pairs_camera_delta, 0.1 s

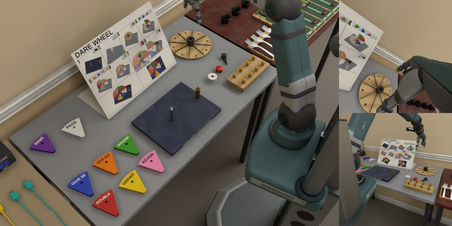R 93 -407 1572, 0 62 78, -46 -69 55, 71, tips 15 -12 123, 15 105 124, 6 44 76. Base. Camera 1224, -1 -62 -78

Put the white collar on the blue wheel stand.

position x=+6 y=+14 z=+3 rotation rx=-0.5 ry=+0.1 rz=+1.8 grip=-18 thumb thumb_x=+0 thumb_y=+14 thumb_z=+1 index index_x=-1 index_y=-11 index_z=+1 middle middle_x=+0 middle_y=+0 middle_z=-2
